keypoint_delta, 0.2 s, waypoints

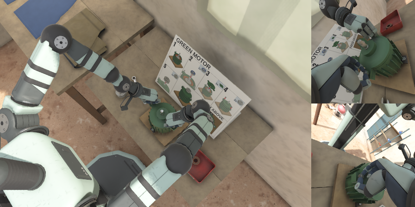R -2 1018 261, -4 100 -1, -100 -4 -5, 3, tips 15 27 90, 15 49 92, 6 37 57, -8 34 51. L -97 1014 371, 3 100 -1, -100 3 4, 3, tips 14 -28 90, 15 -49 92, 6 -37 56, -8 -34 50. Base. Camera 1136, -7 94 34, 100 8 0

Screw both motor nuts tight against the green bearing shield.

R502500497492499499504499516t500506498i501493497m500500498r500500499 L501501501506500501493499486t500495498i501507497m500500499r500499498 B500500500
